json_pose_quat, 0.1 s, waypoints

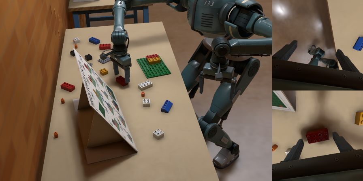R 529 -84 37, 0 0 -100, 3 -100 0, 82. L 371 379 127, 0 1 -100, 51 -86 -1, 110. Base. Camera 1271 1176 977, -45 -69 -58, -82 57 -4
{"right": {"position": [0.529, -0.084, 0.037], "rotation": [0.000, -1.000, -0.013, -0.002], "gripper": 0.082}, "left": {"position": [0.371, 0.379, 0.127], "rotation": [0.003, -0.964, -0.266, 0.000], "gripper": 0.110}, "base": [0.000, 0.000, 0.000]}

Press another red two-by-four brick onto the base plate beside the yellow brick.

{"right": {"position": [0.529, -0.085, 0.023], "rotation": [0.001, -1.000, -0.011, -0.003]}, "left": {"position": [0.370, 0.379, 0.128]}, "base": [-0.001, 0.000, 0.000]}
